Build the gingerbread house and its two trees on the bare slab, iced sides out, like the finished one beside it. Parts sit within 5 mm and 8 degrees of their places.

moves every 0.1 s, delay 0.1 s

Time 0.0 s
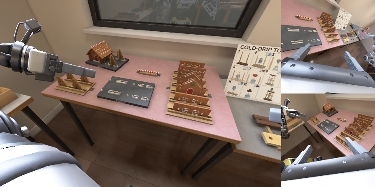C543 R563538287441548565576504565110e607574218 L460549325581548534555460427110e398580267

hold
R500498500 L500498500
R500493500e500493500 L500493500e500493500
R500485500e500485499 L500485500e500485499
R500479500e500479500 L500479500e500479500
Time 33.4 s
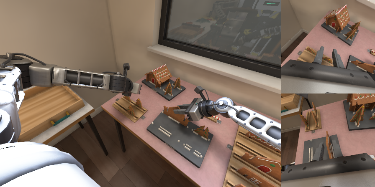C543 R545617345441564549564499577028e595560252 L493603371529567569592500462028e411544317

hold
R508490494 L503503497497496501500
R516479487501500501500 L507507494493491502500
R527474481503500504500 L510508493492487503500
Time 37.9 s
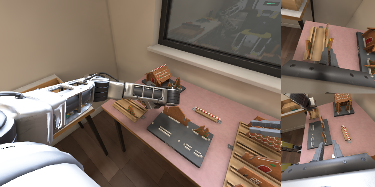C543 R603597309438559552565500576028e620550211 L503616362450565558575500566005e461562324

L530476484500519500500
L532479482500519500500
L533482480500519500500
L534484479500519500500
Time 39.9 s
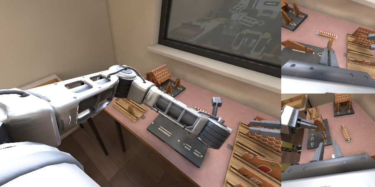C543 R603597309438559552565500576028e620550211 L572606319548565559578500437005e484554321

hold
L499500501
hold
hold
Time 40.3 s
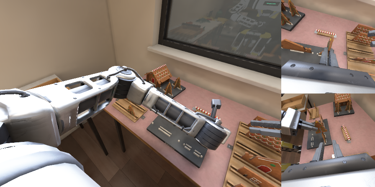C543 R603597309438559552565500576028e620550211 L572607319550565558576500435005e483555321

L500505500
L500511500
L500518500
L500521500
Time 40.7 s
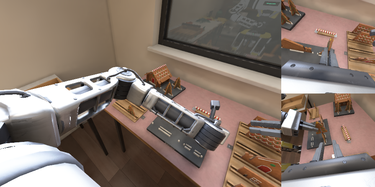C543 R603597309438559552565500576028e620550211 L572609319549564558576500435005e483556320

L500523499
L500521499
L500514499
hold
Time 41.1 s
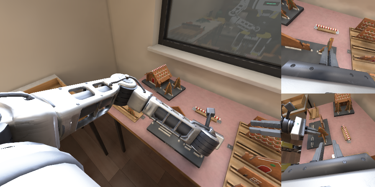C543 R603597309438559552565500576028e620550211 L572619319549565558576500435005e484561318

hold
hold
L500510501
L500519501
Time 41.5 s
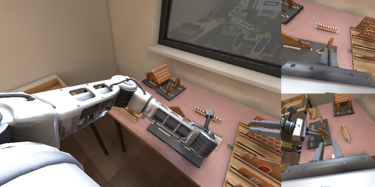C543 R603597309438559552565500576028e620550211 L572620319549564558576500435005e484561318

L500520500
L500514499500500500523
L500508499
L500503500
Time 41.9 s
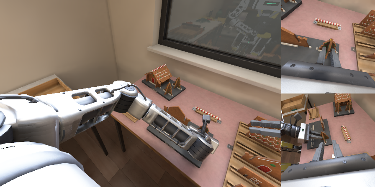C543 R603597309438559552565500576028e620550211 L572628319549565558576500435028e484565316

hold
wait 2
R507501491502500502500 L493489493
R516503481504500504500 L485478487501498499500
R524507471504500504500 L471471495503493497500
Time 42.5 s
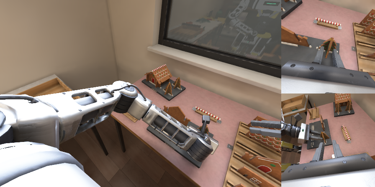C543 R604597308438558553565500576028e620551210 L571626318549565558576500435028e484565316

R527511467 L460471508505488496500e480492513
R528514465 L453475519505484497500
R528516465 L451480524505483498500
R528519465499499499500 L450483528504482498500
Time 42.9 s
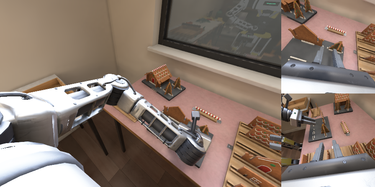C543 R615601294436553555565500576028e621552201 L555615319542559569585500448028e475562321

R526521468498499498500 L449484530503482499500
R519520476497500497500 L449486530501483500500
R511518485 L450488530500483500500
R504511493499500499500 L450490529499482501500
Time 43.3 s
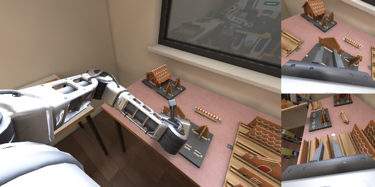C543 R626610281437556553564500577028e620553198 L534608331525556579596500471028e461560325

L449491529497482501500e466487505
L449491529496483501500
R500500500 L450492529495483500500
L450495528493483500500
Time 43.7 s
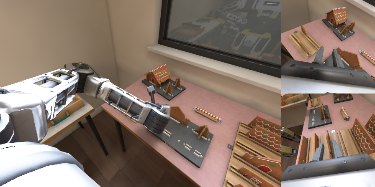C543 R627613279437557553564500577028e620554197 L512603344503559581600500496028e446554327

L450496527492483500500
L451497527494486500500
L453499527496491499500
L457502523498495499500
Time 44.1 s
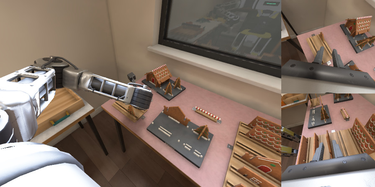C543 R627613279437557553564500577028e620554197 L490601355485567573598500520028e429549325

R500500500 L465504519499498500500
L480503511
hold
L500500500
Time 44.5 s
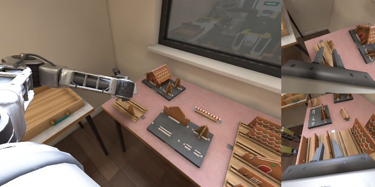C543 R627613279437557553564500577028e620554198 L476602363483568571597500524028e416545320

hold
R499501501
R495505504
R490510508
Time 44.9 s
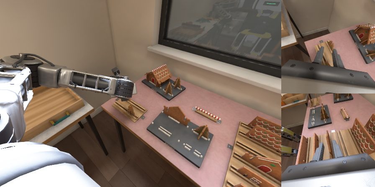C543 R627613279437557553564500577028e620554198 L476602363483568571597500524028e416545320

R488511510
R489509509
R491508507
R493507506
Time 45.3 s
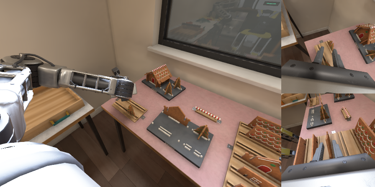C543 R622617283437557553564500577028e619557199 L476602363483568571597500524028e416545320

R496504504
hold
hold
R500500499500500500472
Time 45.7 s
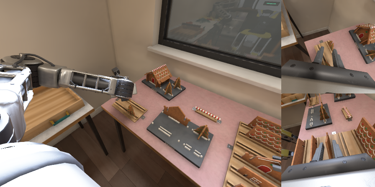C543 R620619285437557553564500577028e619558200 L476602363483568571597500524028e416545320

hold
R500500500
hold
hold
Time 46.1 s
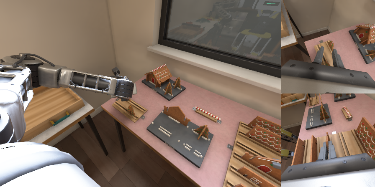C543 R620619284437557553564500577005e619558200 L476602363483568571597500524028e416545320

hold
R496487502499500499500
R490474505498500497500
R478469510495500494500
R465472515493500492500
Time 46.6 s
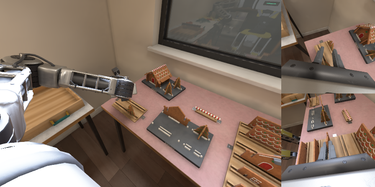C543 R617612286439561551564500577005e620554198 L476602363483568571597500524028e416545320

R457476520494500493500e505482503
R453480521495500495500
R451485522497500497500
R450488523
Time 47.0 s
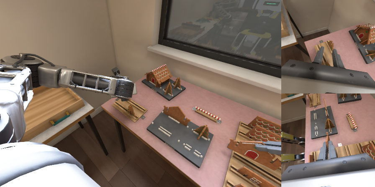C543 R598602294446570546564500577005e622547198 L476602363482568571597500524028e416545320

R450491523
R450494524501500501500
R449498524501500502500
R449500524502500502500
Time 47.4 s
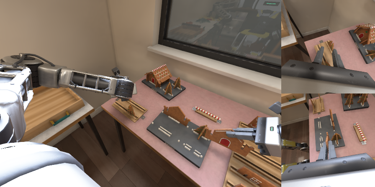C543 R577599304445570546564500577005e621548208 L476602363483568571597500524028e416545320

R449503524502500503500e492505534
R449505524502500503500
R450508524503500503500
R450511523504500504500
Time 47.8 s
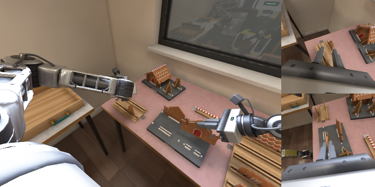C543 R554600315443567548564500577005e618550223 L476602363482568571597500524028e416545320

R451516522504500505500
R455519521504501505500
R465520517503501504500
R476518512503500503500
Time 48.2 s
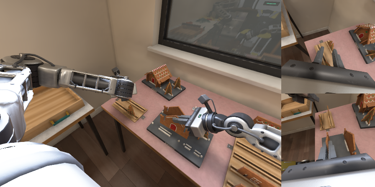C543 R534607324438560551564500577005e609558236 L476602363483568571597500524028e416545320

R488511506
hold
hold
hold
hold
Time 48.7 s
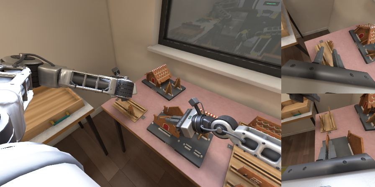C543 R529611326437557552564500577005e604563240 L476602363483568571597500524028e416545320

R500505500
R500510500500501500500
R500513500
R500512500
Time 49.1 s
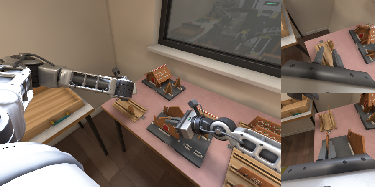C543 R529614326438557553565500576005e604564240 L476602363483568571597500524028e416545320

R499508500
R500503500
hold
hold
R501501500500500500523
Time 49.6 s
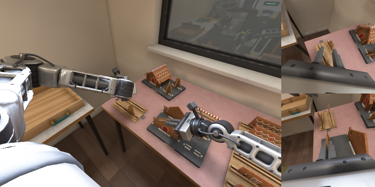C543 R529617326437557553565500576005e603566240 L476602363483568571597500524028e416545320

hold
R500500500
hold
hold
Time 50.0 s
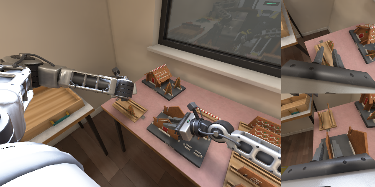C543 R529617326437557553565500576028e603566239 L476602363483568571597500524028e416545320

hold
R509490493 L503503506500496500500
R518480485501500501500 L505506512500492500500
R530476479504501504500 L507507516499487500500
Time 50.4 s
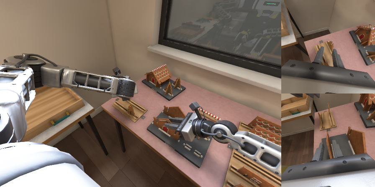C543 R532614324438557553565499576028e604565238 L477603365480568570596500528028e417546321

R537478474506502508500 L507508517499484499500
R542481471507503509500 L508510516499484499500
R544484471507503507500 L508511515499484500500
R545486472505503505500 L507512514500483500500e533506508
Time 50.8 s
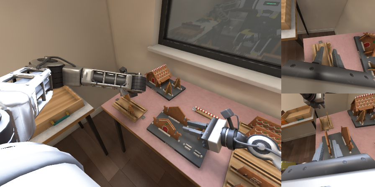C543 R548605313434546560567500574028e613564219 L479607372465570563587500548028e428550325

R545488472504502504500 L507514513500483499500e532507506
R546490471502502503500 L506515511500484499500
R546492471501503501500 L503517508499485499500
R546492472500503500500 L500515506499487500500
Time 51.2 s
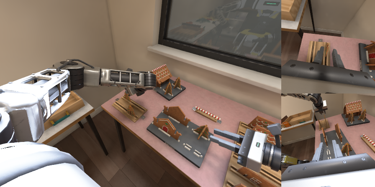C543 R568600301435540565570500571028e617562198 L482613377451570552573500569028e442553327

R546493471498503499500 L499512503500490500500
R548494471496503497500 L499507501
R548495471495503496500
R547497471494503495500
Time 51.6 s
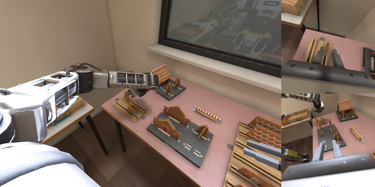C543 R588597288439544566574500567028e618554184 L482618379446571545564500577028e448557327

R547498471494503494500
R542500474493502494500
R535501478493502495500
R520501487
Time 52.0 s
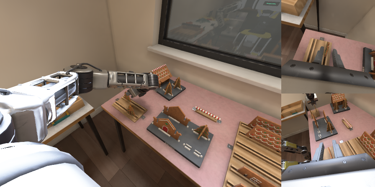C543 R607596277446555564576500565028e618545176 L482618379446570546564500577028e448557327

R507501496
hold
hold
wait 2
L495506503
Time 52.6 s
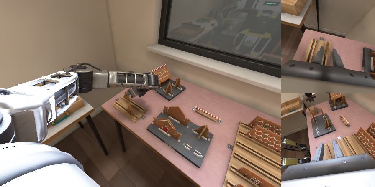C543 R611596274447557563577500564028e618543175 L482617379446571546564500577028e448556327

L490512507
L489514508
L491512507
L493510506
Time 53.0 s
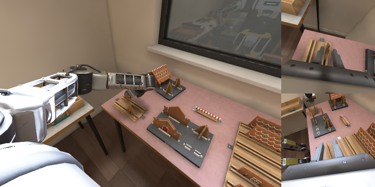C543 R611596274447557563577500564028e618543175 L479621381446570546564500577028e447558326

L494508506
L496505504
hold
hold
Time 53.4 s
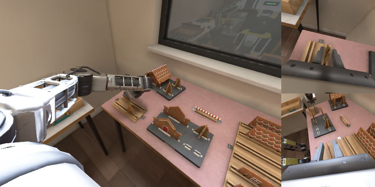C543 R611596274447557563577500564028e618543175 L476625383446570546564500577028e447559326

L500500500500499500472
hold
hold
hold
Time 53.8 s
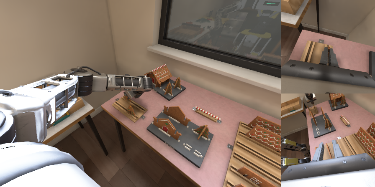C543 R611596274447557563577500564028e618543175 L476625383445570545564500577005e447559326

hold
hold
L503485498500503500500
L506471495501506501500
L509467493503510503500
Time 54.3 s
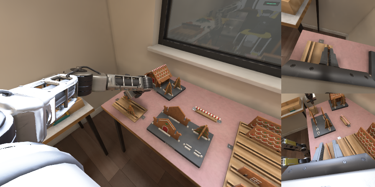C543 R611596274447557563577500564028e618543175 L476623383446570546565500576005e446558326

L512473491505515505500
L514476491506518505500
L515479490506518505500
L516480490506518504500
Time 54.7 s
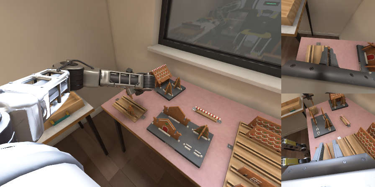C543 R611596274447557563577500564028e618543175 L481610379453564561579500561005e441553327

L516482490506518504500
L517483489506518503500
L518483488506518502500
L519483487506519502500e493489501
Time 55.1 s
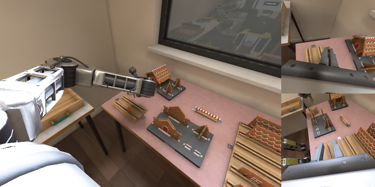C543 R611596274447557563577500564028e618543175 L488602375469556577593500537005e437550327

L519484486506519501500e492490500
L520485485505518501500
L520486485505518501500
L521487485505519500500
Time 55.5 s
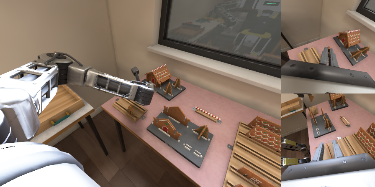C543 R611597275447557563577500564028e618543175 L497595369491548587599500510005e433547327

L521488483505519499500
L521489482505519499500
L523489482504520499500
L523491482504519499500
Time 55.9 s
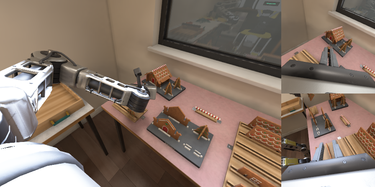C543 R611597274447557563577500564028e618543175 L506590361516541590598500482005e430545326

L523492481504519499500
L523493480503519498500
L523494479503520498500
L523496478503520498500e495495499
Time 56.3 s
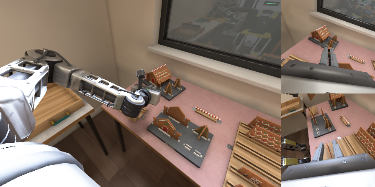C543 R611597274447557563577500564028e618543175 L516586353542536583589500455005e427544326

L523497478502520498500
L523498478501519498500
L522499477501519499500
L522501477501520499500
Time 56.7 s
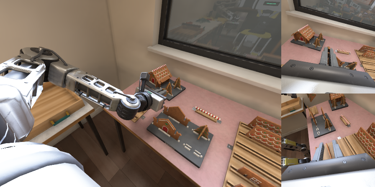C543 R611597274447557563577500564028e618543175 L526585344565532569572500431005e425542325

L522502477501520499500
L522504477501520499500
L522505476501520499500
L521507477500520499500
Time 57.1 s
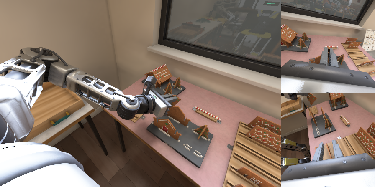C543 R611597274447557563577500564028e618543175 L536586334583530547549500413005e425543325

L520508477500520499500
L519509477500519500500
L519510477500519501500
L518512478499519502500
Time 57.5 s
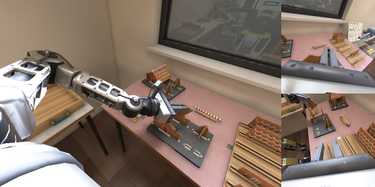C543 R611597274447557563577500564028e618543175 L544589324593529521522500402005e428545326

L516514478499520504500
L514515479500519506500
L514516481501518506500
L513518482501518507500
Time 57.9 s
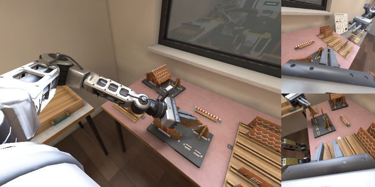C543 R611597274447557563577500564028e618543175 L552595314594534493493500400005e435547327

L511519483502518509500
L509518484503517510500
L508519486504516510500
L507520488505516510500
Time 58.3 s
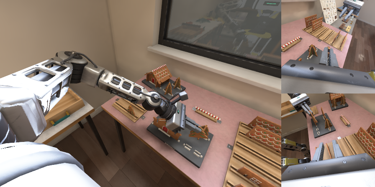C543 R611597274447557563577500564028e618543175 L557603307584546471467500406005e446546330

L505521489505515511500
L504521491506515511500
L502520493507514511500
L501517496507511509500
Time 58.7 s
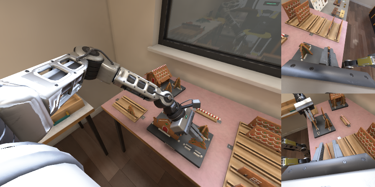C543 R611597274447557563577500564028e618543175 L559612302567561457446500416005e460543330

L500513498505508507500
L499507499503505504500
hold
L500500500
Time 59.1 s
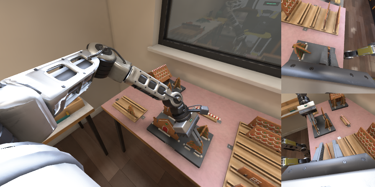C543 R611597274447557563577500564028e618543175 L559617301554570454436500424005e468541329

L500500500
L500501500
L500506500
L500511499500500499500
L500513499
